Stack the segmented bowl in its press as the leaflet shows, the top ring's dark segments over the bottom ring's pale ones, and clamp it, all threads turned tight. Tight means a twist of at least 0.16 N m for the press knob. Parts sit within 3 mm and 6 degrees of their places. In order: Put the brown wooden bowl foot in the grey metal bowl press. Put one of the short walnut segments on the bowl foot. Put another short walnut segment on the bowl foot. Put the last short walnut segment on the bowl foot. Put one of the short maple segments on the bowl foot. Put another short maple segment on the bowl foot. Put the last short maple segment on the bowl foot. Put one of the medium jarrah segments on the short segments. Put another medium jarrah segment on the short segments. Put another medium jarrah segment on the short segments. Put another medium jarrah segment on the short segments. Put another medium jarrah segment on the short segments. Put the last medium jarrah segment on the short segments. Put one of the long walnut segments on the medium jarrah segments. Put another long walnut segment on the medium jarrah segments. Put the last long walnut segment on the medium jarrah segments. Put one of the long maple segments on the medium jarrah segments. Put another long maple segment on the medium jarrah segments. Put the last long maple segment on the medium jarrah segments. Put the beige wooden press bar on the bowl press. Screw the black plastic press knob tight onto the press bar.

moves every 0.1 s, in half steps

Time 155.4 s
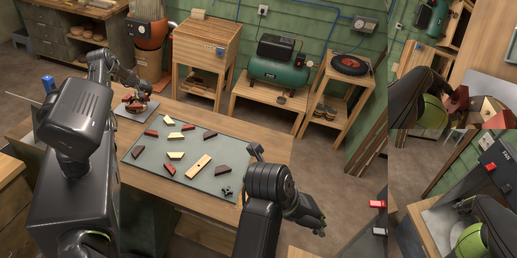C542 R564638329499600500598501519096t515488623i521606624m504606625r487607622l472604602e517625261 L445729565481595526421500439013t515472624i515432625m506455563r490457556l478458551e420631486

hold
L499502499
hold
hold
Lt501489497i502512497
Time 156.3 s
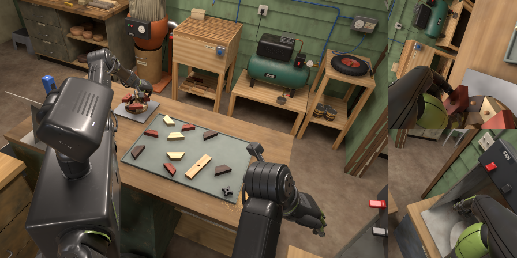C542 R564638330499600500598501519096t515488623i521606624m504606625r487607622l472604602e517625261 L445729565480595525421500439016t515474624i515430625m506455563r490457556l478458551e420632487

Lt500507500i500494500m500501505r500501502l500501501
Li500497500m500500506r500502506l501502505
Lt500502500m500500506r500501504l501501504
L500494497m500500505r500503504l500500504
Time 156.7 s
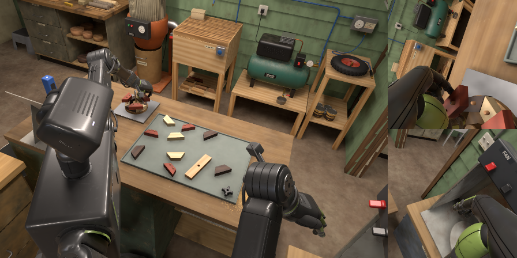C542 R564638329499600500598501519096t515488623i521606624m504606625r487607622l472604602e517625261 L445729565480595525421500439025t515481624i515425625m506455569r490459560l478460555e420632486

L501490499m500501504r500502504l500501504
L499480499m500501503
L499466499m500501502l501501503
L500448494501498499500r500499502
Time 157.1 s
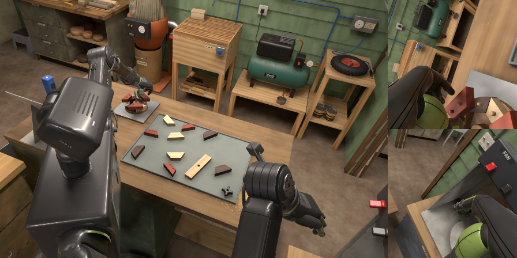C542 R564638330499600500598501519096t515488623i521606624m504606625r487607622l472604602e517625261 L446725566480595526421500439024t515481624i515425625m506457574r490461564l479461559e421629486

L505436485501496499500
L515444452501484499500t500495500i500505500r500499500l500500499
L528464416501472499500t500500501i500499500r500500501l500499500
L534486391501464499500t500494499i500506499m500500499r500500499l500500499
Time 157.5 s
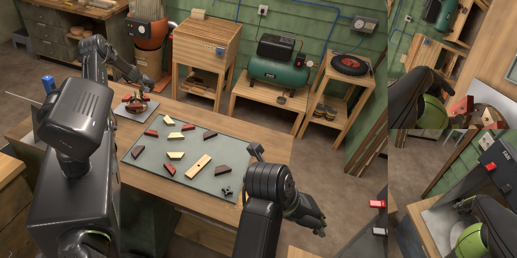C542 R564638329499600500598501519096t515488623i521606624m504606625r487607622l472604602e517625261 L451715553478594524431502428022t515479624i515427625m506457574r490460566l479461559e418616480

L537502379503462497500t500501500i500499500m500500501r500500501l500500501e447490482
L536514378503462497500m500500501e466506493
L536520381503462497500
L533530381501464499500t500502500
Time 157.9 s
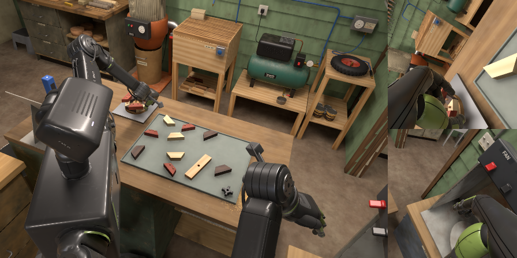C542 R564638329499600500598501519096t515488623i521606624m504606625r487607622l472604602e517625261 L458717530475595520451506413022t515479624i516427625m506457574r490460566l478461560e409616478

L529534388503466500500
L524540400503470500500
L519542418503476500500
L511544445500484500500
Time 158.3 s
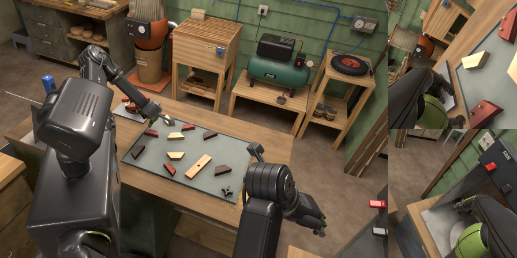C542 R564638329499600500598501519096t515488623i521606624m504606625r487607622l472604602e517625261 L464726508471594517473508404023t515480624i516427625m506457575r490460566l478461560e414629484

L505540468500492500500
L500522486500496500500
L499506493
hold
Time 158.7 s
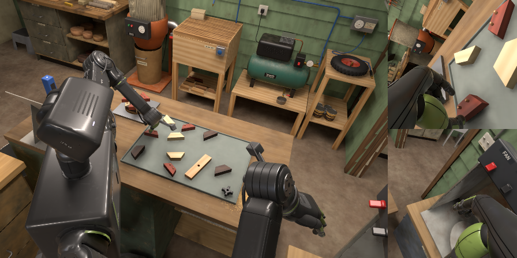C542 R564638329499600500598501519096t515488623i521606624m504606625r487607622l472604602e517625261 L464731505471594516476508403023t515480624i516427625m506457575r490460566l478461560e416636487

hold
L499516501
L499534501
L499540499
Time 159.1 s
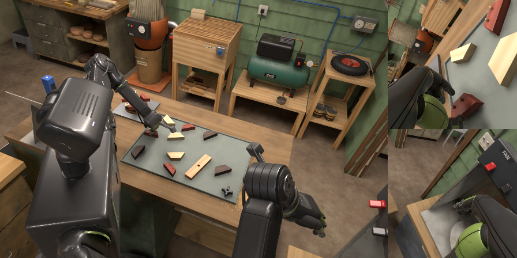C542 R564638329499600500598501519096t515488623i521606624m504606625r487607622l472604602e517625261 L464734505470594515476508403023t515480624i516427625m506457575r490460566l478461560e417638487

L499534499t500495500i499504500
L499520499
L499506496i500504500
Lt500497500i500504500
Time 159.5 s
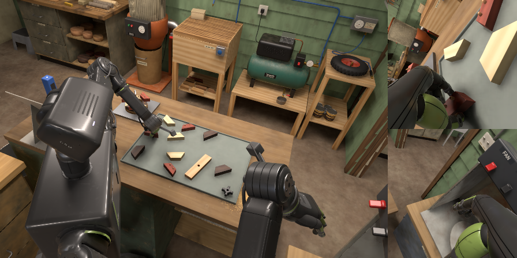C542 R564638329499600500598501519096t515488623i521606624m504606625r487607622l472604602e517625261 L465740505470594515475508403016t515475624i515430625m506457574r490460566l478461560e418643488

Lt500497500i500504500
Lt500497500i500505500
Li500503499
Lt501491498i502509498m500500498r500500498l501500498
Lt501485496i502515496m500500497r500500497l501500497
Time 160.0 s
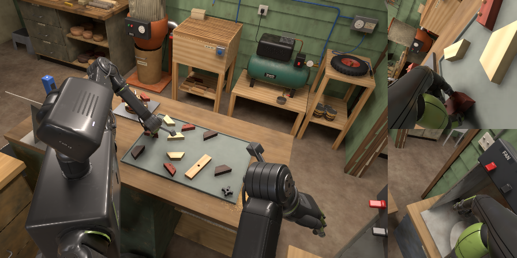C542 R564638329499600500598501519096t515488623i521606624m504606625r487607622l472604602e517625261 L465740505470594515475508403014t515474624i515432625m506457574r490460566l478461560e418643488

Lt501484495i502516495m500500497r500500497
L499494499t501483495i502517495m500500497r500500497l501500497
L499480499m500500497r500500497
L499462499m500500497r500500497l500500498
